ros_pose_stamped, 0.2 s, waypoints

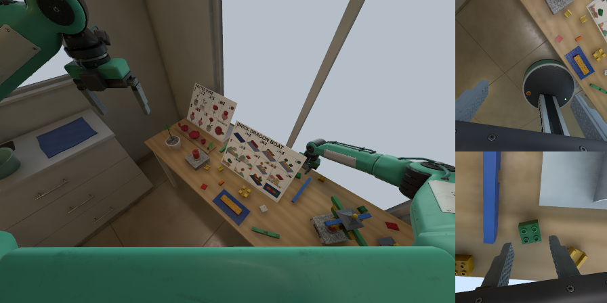R 620 -436 63, 0 0 -100, 46 89 0, 48. L 490 285 578, 0 0 -100, 0 -100 0, 110. Base. Camera 133 0 827, 64 0 -77, 0 -100 0
right_pose: {position: {x: 0.6201, y: -0.4360, z: 0.0631}, orientation: {x: -0.236, y: -0.972, z: 0.000, w: 0.002}}
right_gripper: {position: 0.0475}
left_pose: {position: {x: 0.4904, y: 0.2851, z: 0.5780}, orientation: {x: 1.000, y: 0.000, z: -0.001, w: 0.000}}
left_gripper: {position: 0.1100}
base: {forward: 0.0000, left: 0.0000, turn_left: 0.000}

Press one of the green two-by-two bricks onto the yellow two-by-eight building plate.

right_pose: {position: {x: 0.6181, y: -0.4342, z: 0.0430}, orientation: {x: -0.227, y: -0.974, z: 0.000, w: 0.002}}
left_pose: {position: {x: 0.4904, y: 0.2850, z: 0.5779}, orientation: {x: 1.000, y: 0.000, z: -0.001, w: 0.000}}
base: {forward: 0.0001, left: 0.0001, turn_left: 0.000}
